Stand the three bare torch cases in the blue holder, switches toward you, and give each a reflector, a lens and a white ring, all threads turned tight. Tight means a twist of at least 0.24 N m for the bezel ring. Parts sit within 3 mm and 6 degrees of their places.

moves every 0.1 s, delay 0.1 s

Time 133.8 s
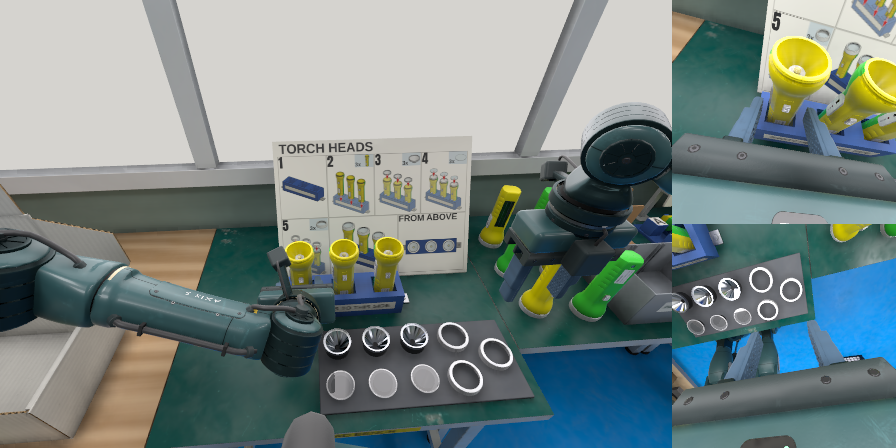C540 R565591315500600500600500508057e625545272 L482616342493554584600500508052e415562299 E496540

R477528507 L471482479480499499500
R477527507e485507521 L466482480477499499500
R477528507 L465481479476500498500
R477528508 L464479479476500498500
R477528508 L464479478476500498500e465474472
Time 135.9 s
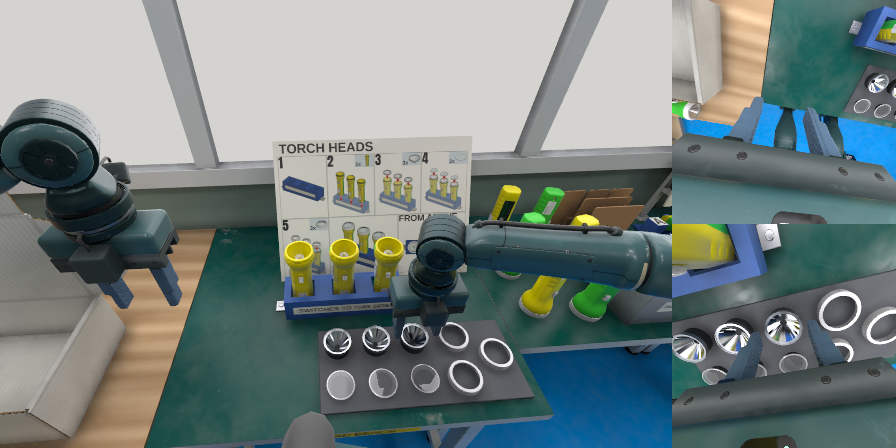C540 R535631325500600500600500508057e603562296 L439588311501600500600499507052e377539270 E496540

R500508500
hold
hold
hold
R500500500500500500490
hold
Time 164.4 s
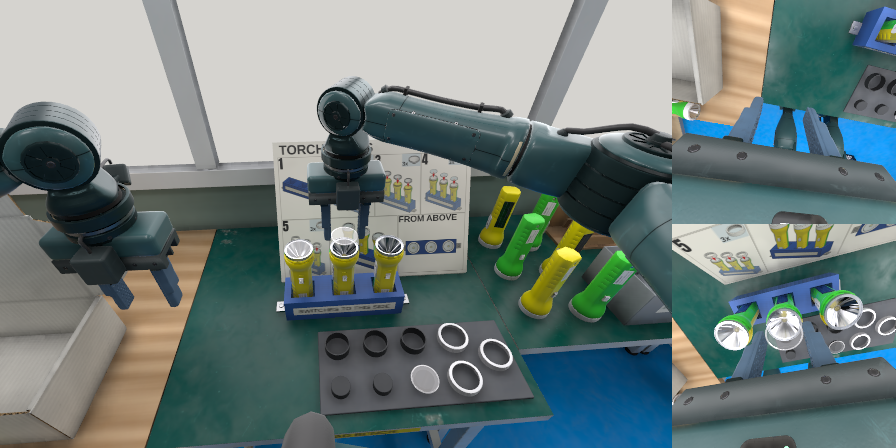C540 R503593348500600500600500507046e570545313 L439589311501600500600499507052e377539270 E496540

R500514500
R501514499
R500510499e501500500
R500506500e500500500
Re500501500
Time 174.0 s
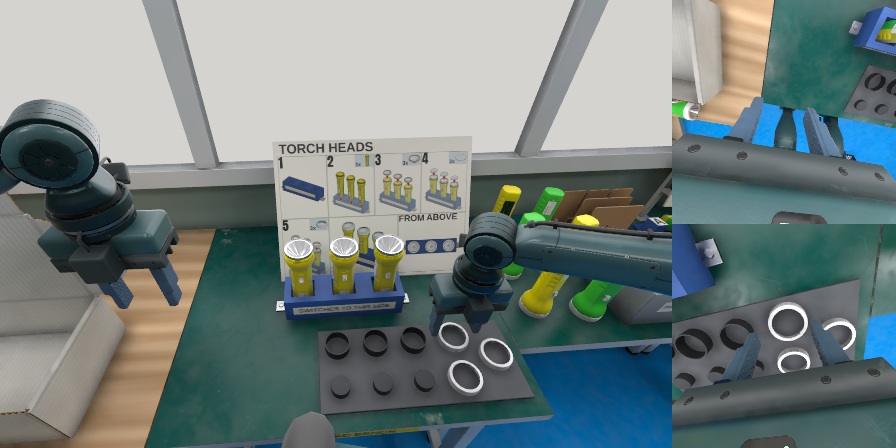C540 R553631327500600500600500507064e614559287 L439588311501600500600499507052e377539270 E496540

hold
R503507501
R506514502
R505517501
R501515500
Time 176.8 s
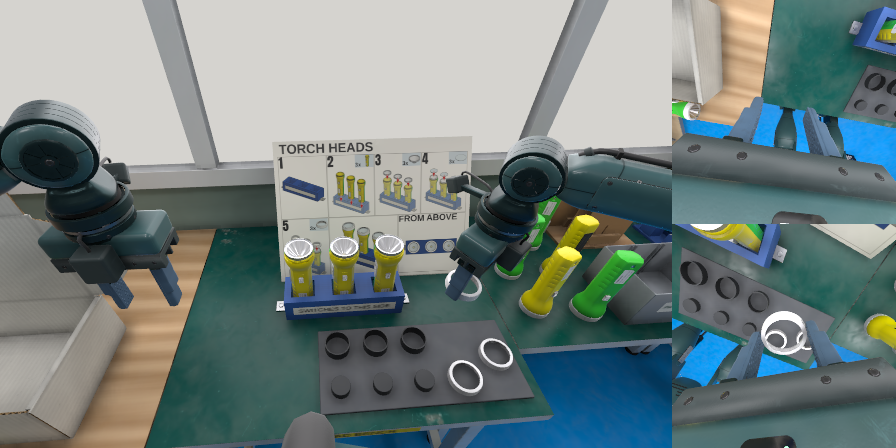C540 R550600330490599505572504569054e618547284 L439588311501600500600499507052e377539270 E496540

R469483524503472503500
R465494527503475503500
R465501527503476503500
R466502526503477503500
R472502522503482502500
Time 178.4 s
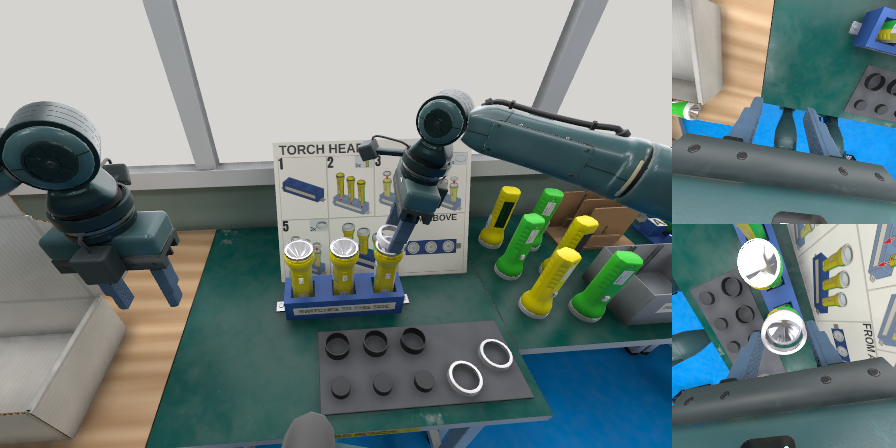C540 R524597349480598502507500600054e595548303 L439589311501600500600499507052e377539270 E496540

R497501500500500499500
R499501500499500496500
R500502500499500491500
R500502500500500489500
R502502500500500492500
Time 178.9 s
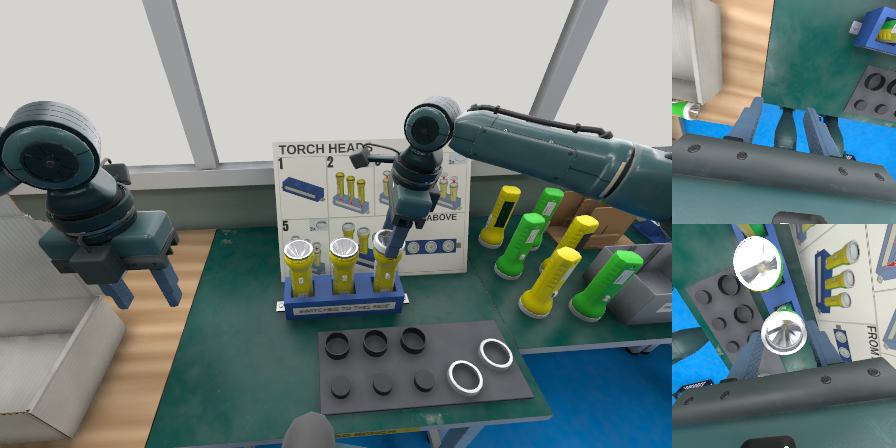C540 R523598349486599501507500600054e592548305 L439588311500600500600500507052e377539270 E496540

R504501500
R503501500500500502500
R501501500500500506500
R498501500
R496501500
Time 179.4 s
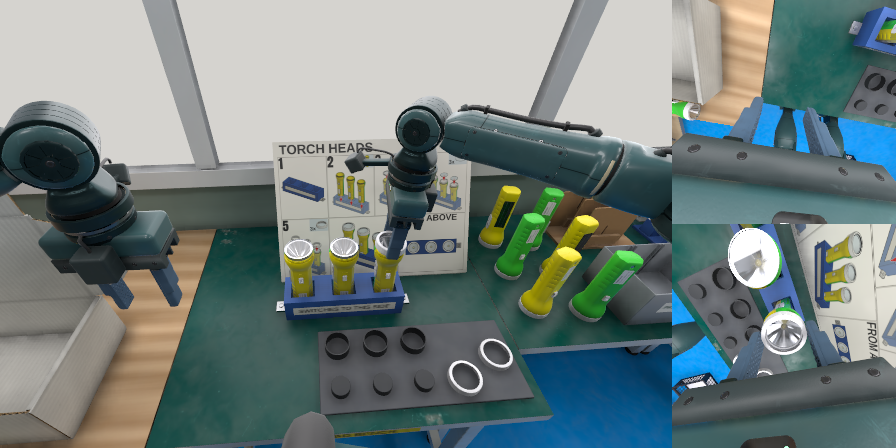C540 R524599349489599501507500600054e592548306 L439588311501600500600499507052e377539270 E496540

R496501500
R498502500500500498500
R500503500500500493500
R501503500500500489500
R501502500500500492500
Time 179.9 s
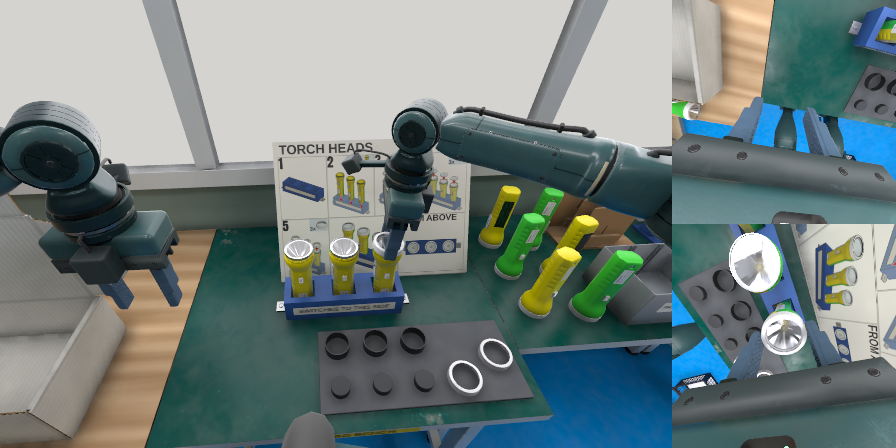C540 R523600349495600500507500600054e587547308 L439588311500600500600500507052e377539270 E496540

hold
R501501500
hold
hold
R500501500500515500500
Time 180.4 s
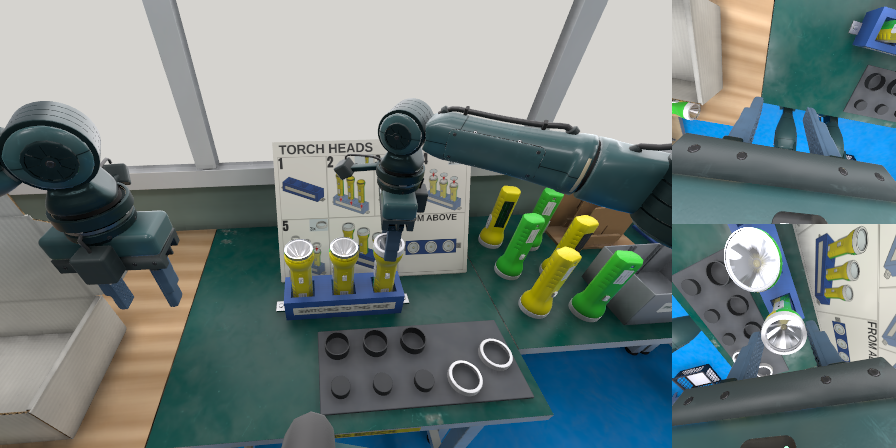C540 R523600349500600500507500600054e586547308 L439588311501600500600499507052e377539270 E496540

R500501500500535500500e500498500
R500501500500546500500
R500501500500549500500
R500501500500548500500
R500501500500548500500e500500500
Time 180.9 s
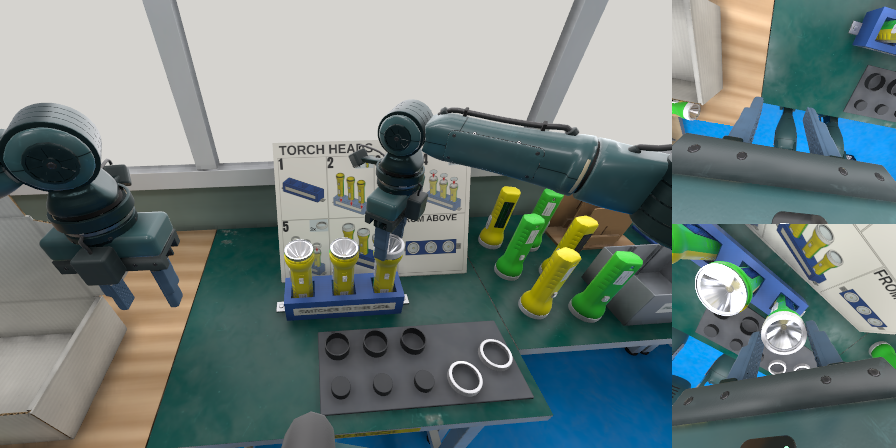C540 R523601349500600500564500577054e586547308 L439589311501600500600499507052e377539270 E496540

R500501500500548500500
R500501500500548500500
R500501500500549500500e500500500
R500501500500549500500
R500501500500549500500
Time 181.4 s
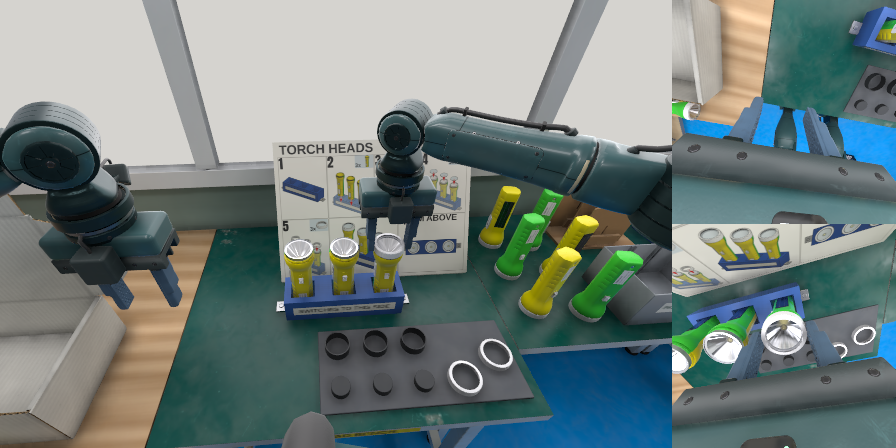C540 R523600349500600500599500486054e586547308 L439588311501600500600499507052e377539270 E496540

R500501500500549500500e500500500
R500501500500548500500
R500501500500548500500
R500501500500549500500e500501500
R500501500500549500500
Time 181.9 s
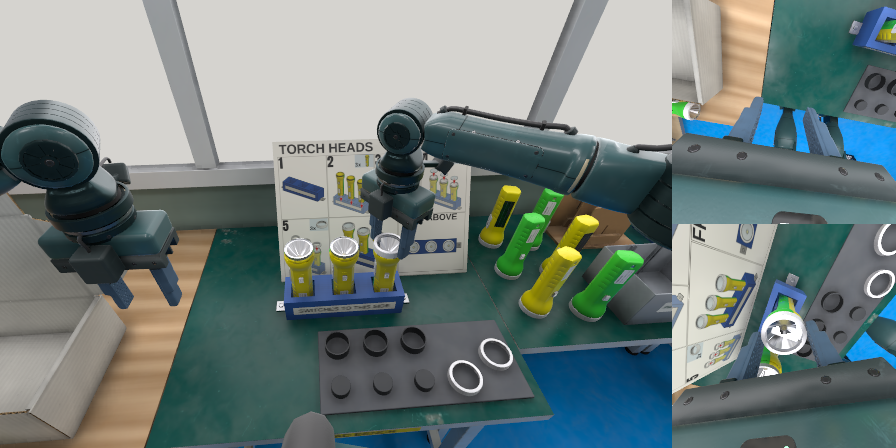C540 R523600349500600500556500417054e586547308 L439588311501600500600499507052e377539270 E496540

R500501500500549500500
R500501500501548500500e500500500
R500501500501534500500
R500501501500514500500
hold
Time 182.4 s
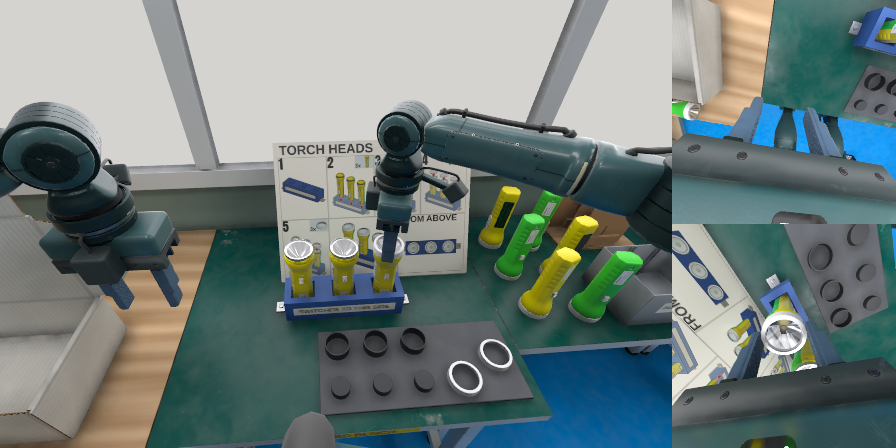C540 R523601349500600500476500403054e586548308 L439589311501600500600499507052e377539270 E496540

hold
R500501500501500500510
R500501500500500500507
R500501500500499500500
R500500500500483500500
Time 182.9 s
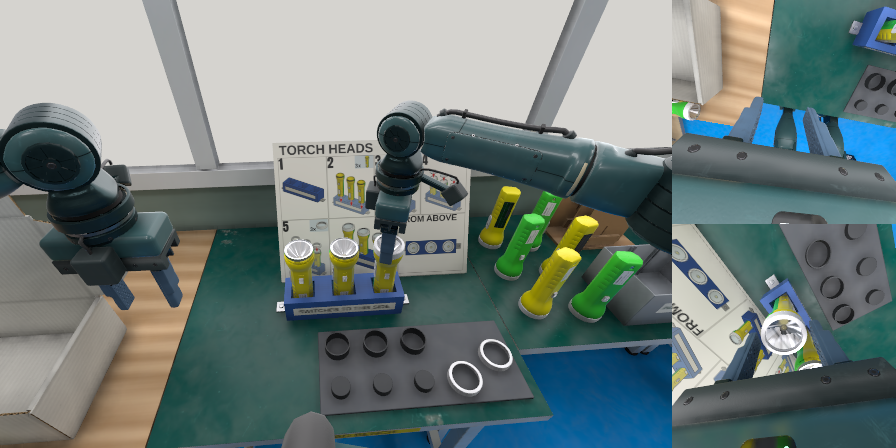C540 R523601349500600500473500404061e586548308 L439589311501600500600499507052e377539270 E496540

R500499500500461500500
R500499500500449500500e499497501
R500500500500446500500
R500500500500445500500
R500500500499445500500e500498500
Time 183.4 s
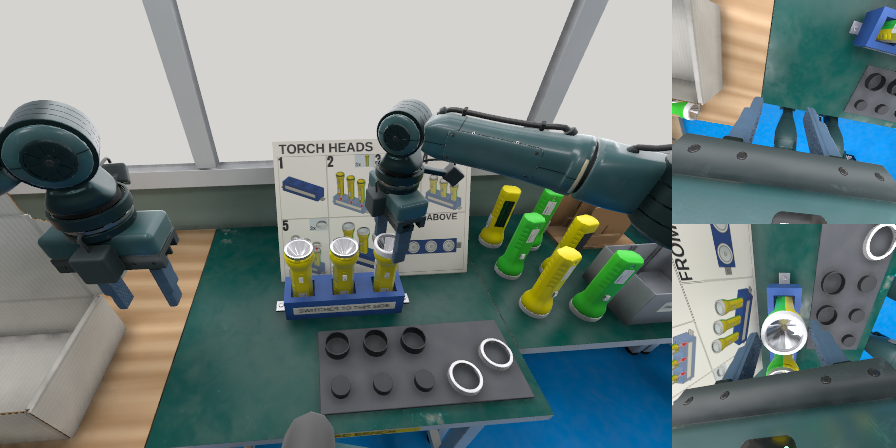C540 R523600349500600500541500409061e586547308 L439588311501600500600499507052e377539270 E496540

R500500500499446500500
R500499501500446500500
R500500500500446500500
R500500500500446500500e500498500
R500500500500447500500
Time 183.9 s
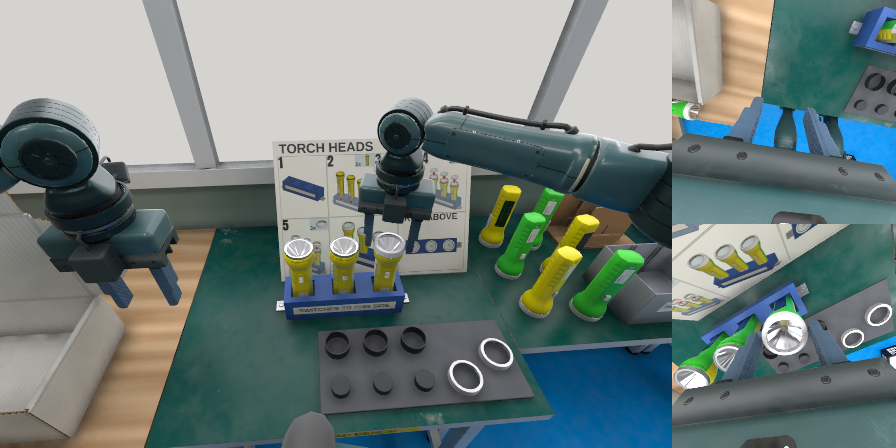C540 R523600349500600500600500500061e586547308 L439588311501600500600499507052e377539270 E496540

R500500500500446500500
R500501500499446500500
R500500500500446500500e499496501
R500500500500445500500
R500499500500446500500
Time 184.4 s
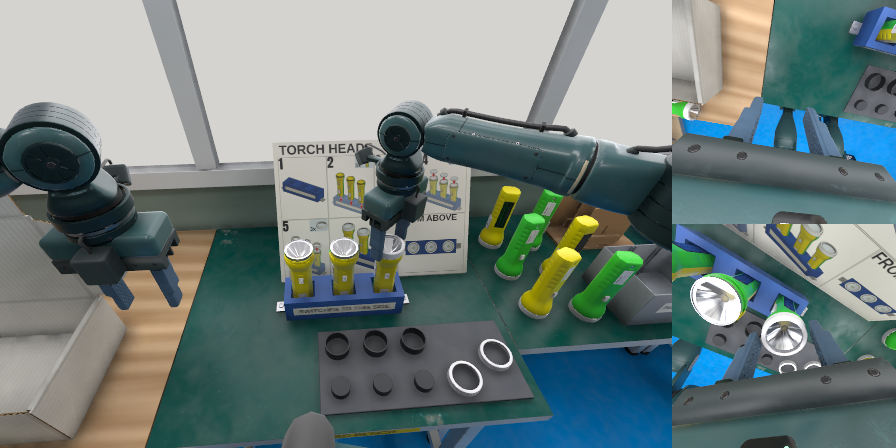C540 R523601349500600500560500580061e586547308 L439588311501600500600499507052e377539270 E496540

R500500500500446500500
R500501500500446500500
R500500500500446500500e499496501
R500500500500446500500
R500500500500446500500
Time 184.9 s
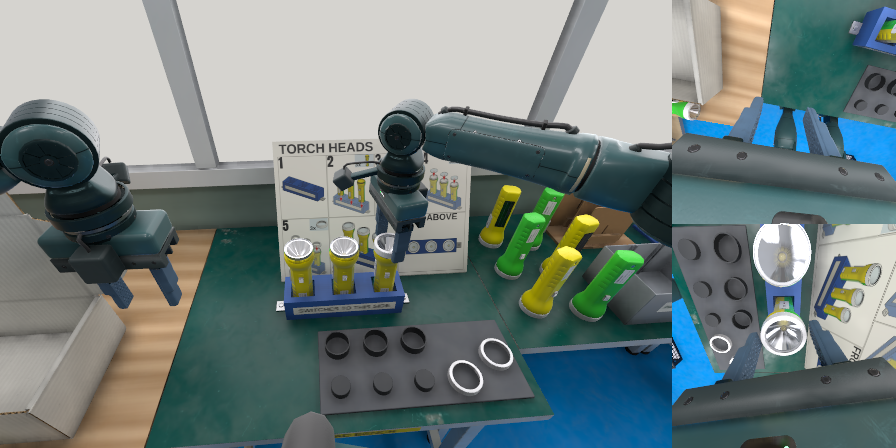C540 R523600349500600500454500589061e586545308 L439588311501600500600499507052e377539270 E496540

R500500500500445499500
R500500500500445500500
R500500500500446500500e500498500
R500500500500446500500
R500500500500446500500
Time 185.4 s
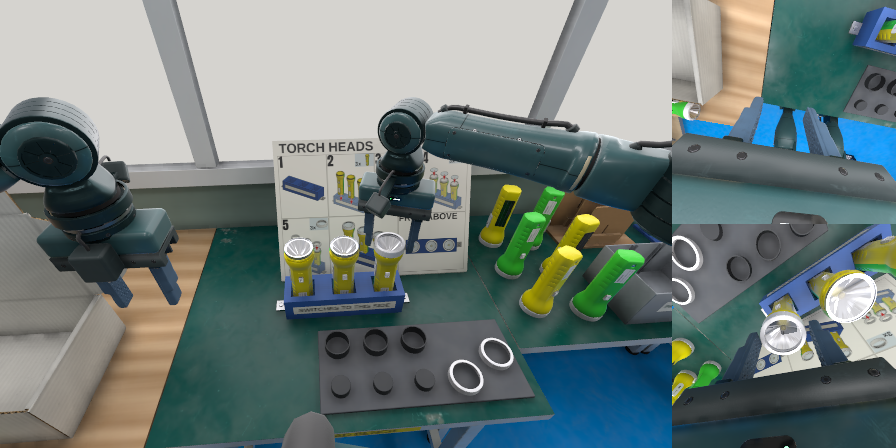C540 R523600349500600500401500515061e586546308 L439588311501600500600499507052e377539270 E496540

R500501500500446500500
R500500500500446500500e501497500
R500500500500463500500
R500499500500485500500
R500499500500497500500
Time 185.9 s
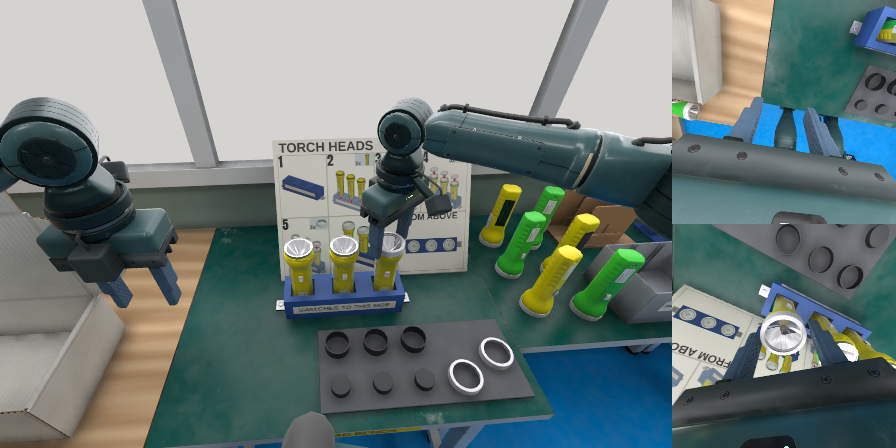C540 R523600349500600500430500428061e586545308 L439587311501600500600499507052e377539270 E496540

hold
R500500500500500500494
hold
R500500500500500500494
R500500500500500500494
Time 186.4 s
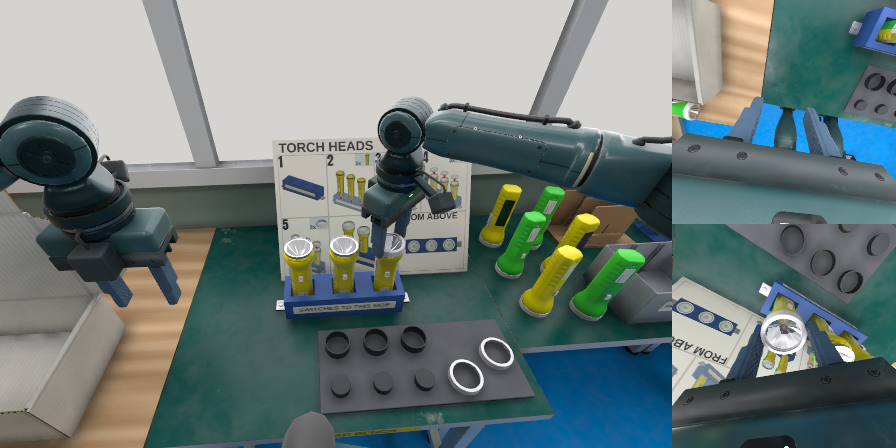C540 R523600349500600500431500427055e586545308 L439587311501600500600499507052e377539270 E496540

hold
R500500500500500500494
R500500500500501500500
R500500500500516500500
R500500500500537500500
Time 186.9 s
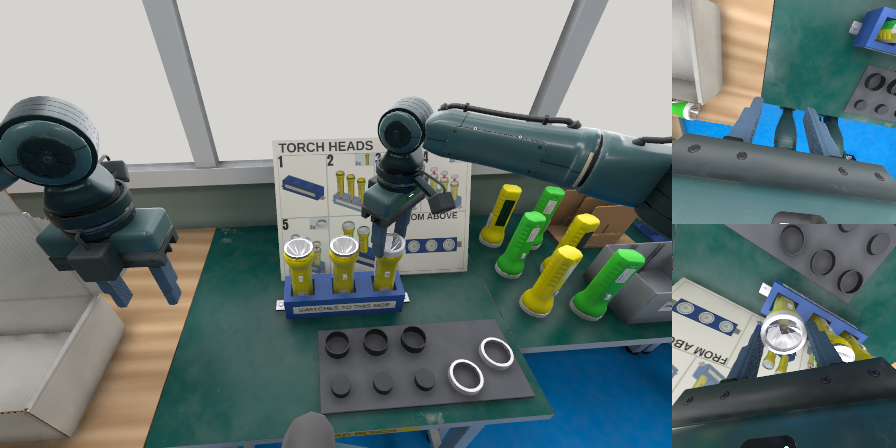C540 R523600349500600500424500435054e586545308 L439587311501600500600499507052e377539270 E496540

R500500500500548500500
R500500500500551500500e500498500
R500500500500551500500
R500500500500551500500
R500500500500552500500
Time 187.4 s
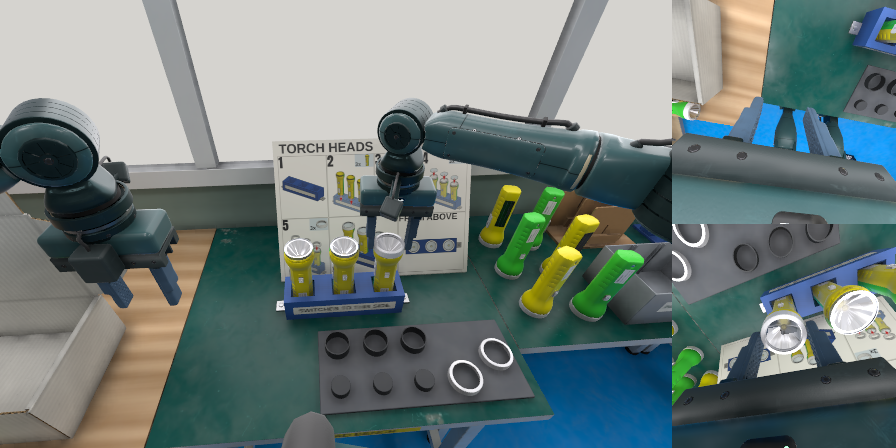C540 R523600349500600500401500514054e586545308 L439588311501600500600499507052e377539270 E496540

R500500500500552500500e500499500
R499500500500551500500
R499500500500551500500
R500500500501552500500
R500501500501551500500e502500499
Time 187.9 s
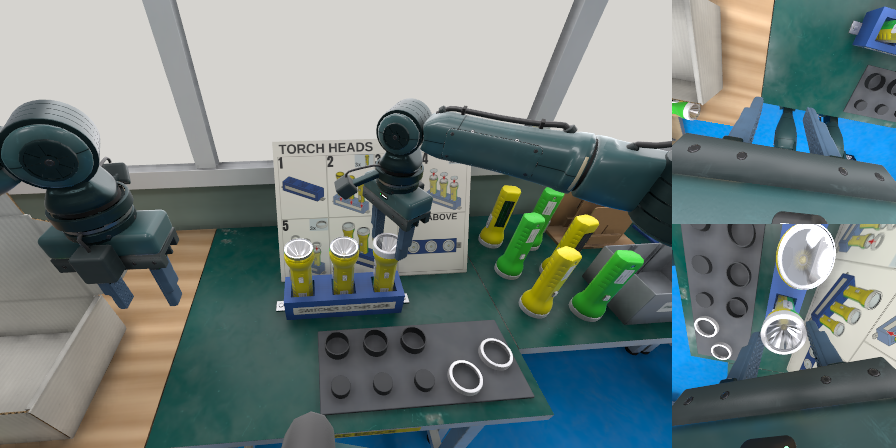C540 R523600349501600500466500594054e586547308 L439588311501600500600499507052e377539270 E496540

R500501500501551501500
R500500500500552501500
R500500501500551500500e500499500
R500500500500552500500
R500500500500552500500
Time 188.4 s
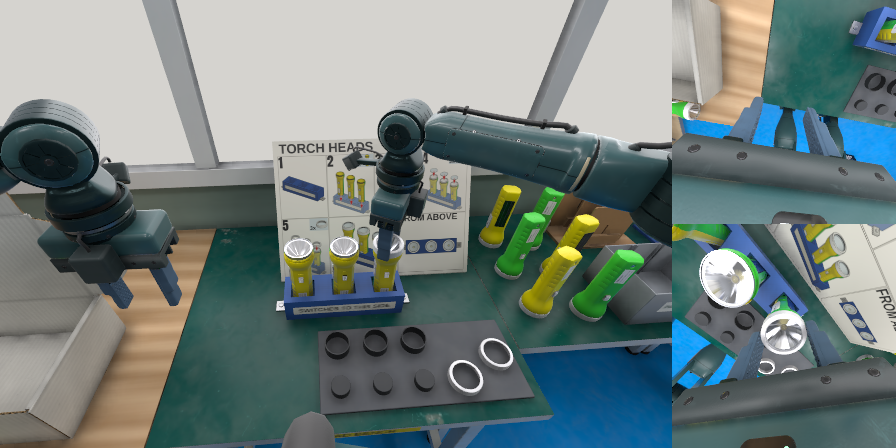C540 R523600349500600500559500581054e586546308 L439588311501600500600499507052e377539270 E496540

R500500500500552500500e500500500
R500500500500551500500
R500500500500551500500
R500500500500551500500e500500500
R500500500500551500500
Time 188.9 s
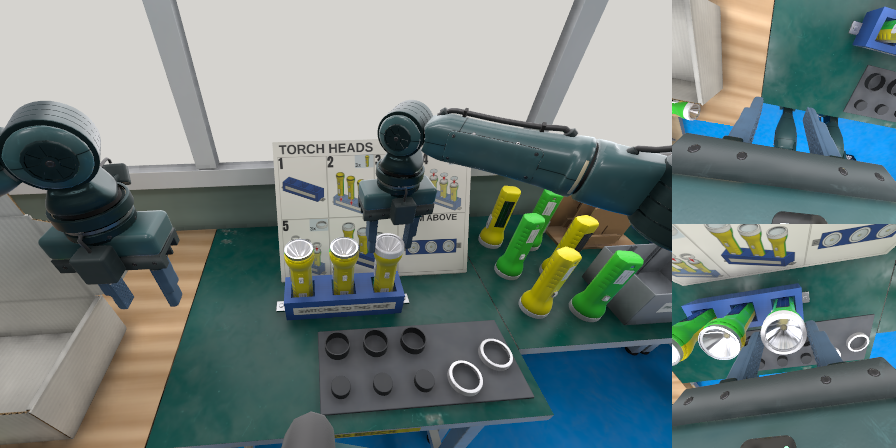C540 R523601349500600500600500496054e586547308 L439589311501600500600499507052e377539270 E496540

R500500500500552500500
R500500500500551500500e499499501
R500500500500551500500
R500500500501552500500
R500500500501552500500
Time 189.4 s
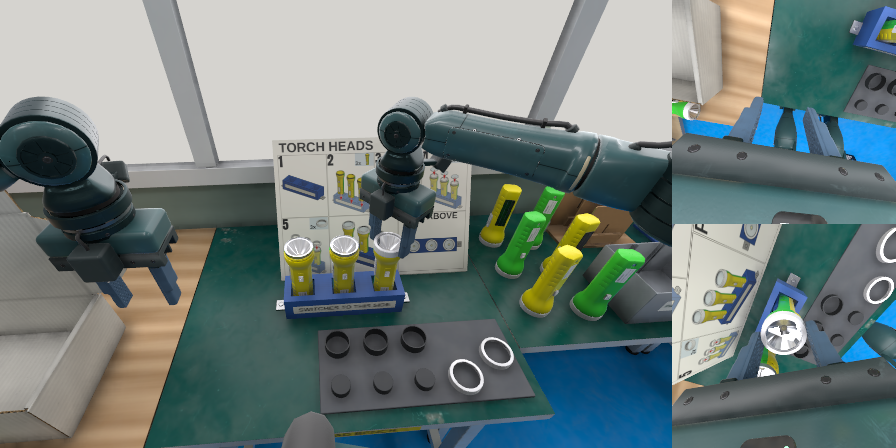C540 R523600349500600500554500416054e586547308 L439587311501600500600499507052e377539270 E496540

R500501500500552500500e500498500
R500501501500538500500
R500500501500517500500
R500500500
R500500500500501500494
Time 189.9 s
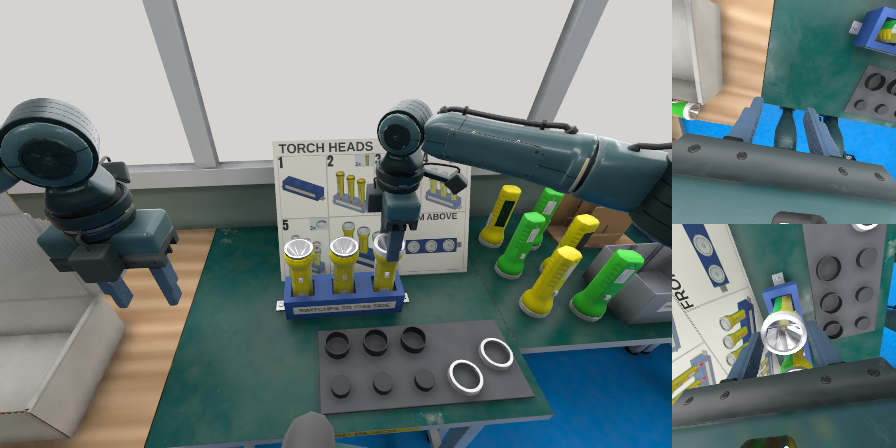C540 R523600349500600500504500400054e586547308 L439588311501600500600499507052e377539270 E496540

R500500500500501500500
R500500500500511500500
R500500500500524500500
R500500500500522500500
R500500500500510500504
hold
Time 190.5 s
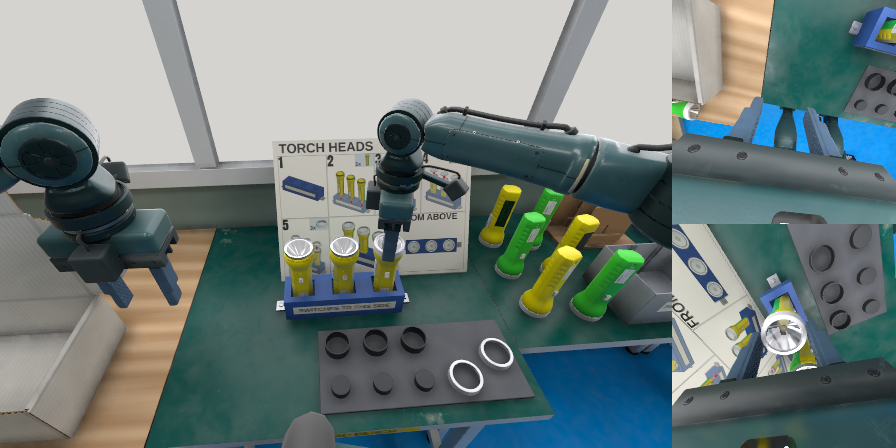C540 R523600349500600500481500402055e586547308 L439588311501600500600499507052e377539270 E496540

hold
R500500500500500500504
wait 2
R500500500500504500500
R500500500500506500500
R500500500500506500500
